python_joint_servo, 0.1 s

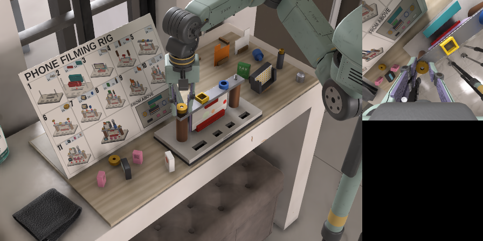R joints 19 111 -77 113 -66 93 -44, 537 285 155, 0 0 -100, -62 -78 0, 27. Torso joints 612. Base. Camera -235 953 1039, 56 -48 -68, -65 -76 0
arm.servo_j([0.327, 1.940, -1.343, 1.978, -1.145, 1.624, -0.763])
arm.gripper.move(0.027)
torso.move(0.612)
base.move(0.000, 0.000, 0.000)

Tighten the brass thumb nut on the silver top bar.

arm.servo_j([0.323, 1.938, -1.343, 1.973, -1.146, 1.627, -0.246])
arm.gripper.move(0.019)
